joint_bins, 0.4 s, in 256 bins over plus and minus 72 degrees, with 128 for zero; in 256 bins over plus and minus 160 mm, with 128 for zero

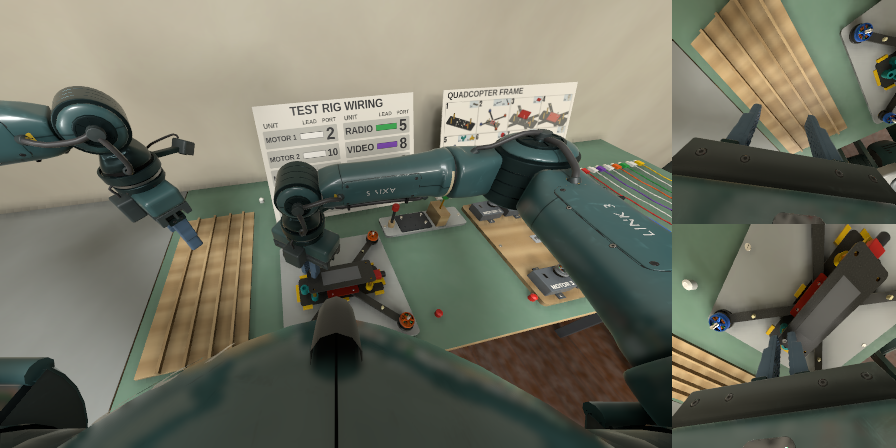R joints 86 7 -95 102 -95 86 -56, 349 52 66, 0 0 -100, -47 -88 0, 12. L joints 120 67 -117 122 -81 85 16, 377 286 149, 1 0 -100, -59 -81 -1, 62. Torso joints 366. Base. Head 0 48. Camera 108 0 472, 67 0 -74, 0 -100 0

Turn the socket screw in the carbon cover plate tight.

130 128 126 128 129 126 37 28 128 128 128 128 128 128 128 143 128 128 128 128 128 128
